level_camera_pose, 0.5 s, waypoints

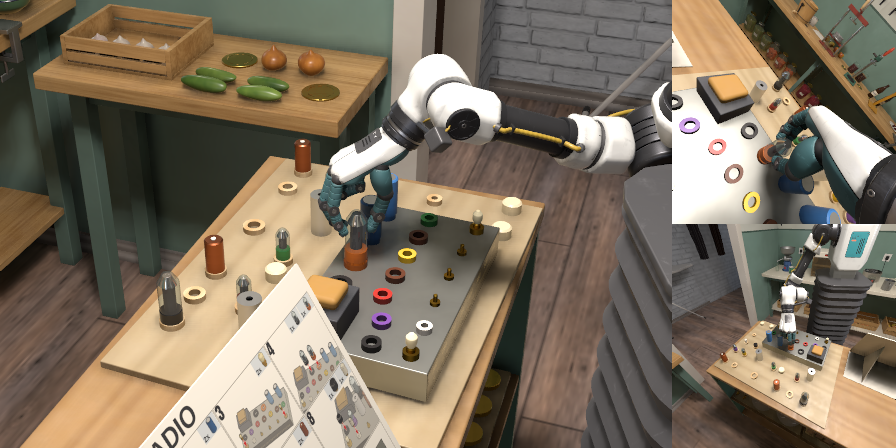R 27 753 1190, -3 100 -3, -99 -3 -10, 22, tips 15 27 124, 23 65 125, 6 64 125, -10 43 56, -22 42 51. Base. Camera 882, 0 53 85, 100 0 0
R507688548497600497401497490022t500500500i500500500m500500500r500500500l500500500 B500500500

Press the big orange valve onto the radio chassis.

R507693548498600497400498491008t504527491i498485496m499488496l501499500
